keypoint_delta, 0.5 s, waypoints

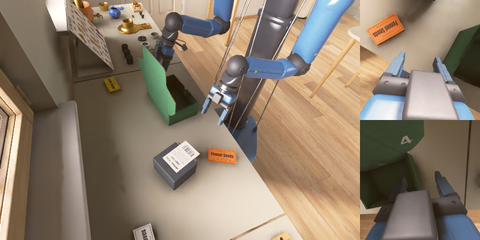R -74 590 820, -30 94 -17, -42 3 91, 76. L 164 617 546, -26 93 -27, -71 0 70, 75. Base. Camera 710, 4 76 64, 100 -5 0

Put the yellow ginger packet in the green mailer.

R412498571451502530551505547 L500500500 B500500500
